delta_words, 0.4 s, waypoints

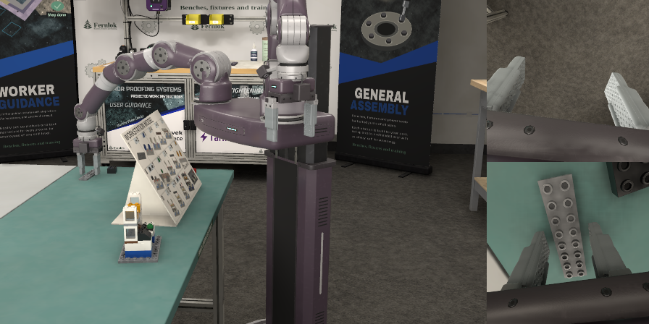R -568 581 2157, 1 100 0, 99 -1 -15, 48. L 106 270 1326, 0 100 -1, 84 0 54, 94. Base. Camera 1360, 0 25 97, 100 0 0

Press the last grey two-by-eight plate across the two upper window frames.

R down 6 near 1 tipaway 0 L right 1 tipaway 0 B500500500
